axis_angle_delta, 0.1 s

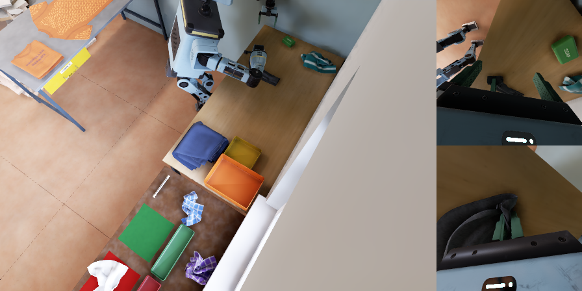R 446 -57 24, 3 34 -94, 9 93 34, 9. L 574 149 181, -9 -23 -97, 93 -38 0, 110. Base. Camera -30 -1452 1725, 4 39 -92, 99 -17 -3

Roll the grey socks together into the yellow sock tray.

right position: 0.0 0.2 -0.1; gripper: 0.4
left position: 0.0 0.0 0.0
base: 0.0 0.0 0.0
